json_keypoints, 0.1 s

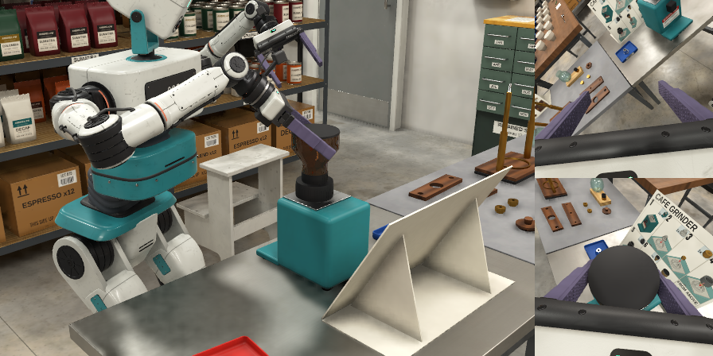R 572 -29 299, 62 44 -65, 58 -81 0, 104. L 274 434 344, 72 -31 -62, -62 -67 -39, 128. Base. Camera 1128 -1237 729, -47 81 -36, 87 50 -1
{"right": {"points": [497.7, -82.0, 377.4, 535.7, 21.5, 299.2, 608.0, -79.8, 299.4]}, "left": {"points": [187.5, 471.2, 418.0, 228.0, 384.2, 314.7, 320.5, 484.1, 372.9]}, "base": [0.0, 0.0, 0.000]}

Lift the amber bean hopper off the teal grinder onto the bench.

{"right": {"points": [496.9, -81.4, 386.4, 537.8, 18.0, 308.2, 604.4, -75.1, 308.4]}, "base": [-0.1, 0.0, 0.000]}
